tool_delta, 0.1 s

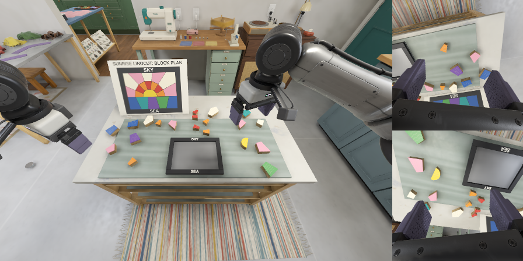R 161 276 283, 0 100 0, -93 0 -37, 94. L -354 303 205, 0 100 -1, -93 0 37, 94. Base. Head 0 52. Camera 1318, 0 78 62, 100 0 0

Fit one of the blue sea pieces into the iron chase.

R510461512500500481500 L474502525500499519500 B500500500
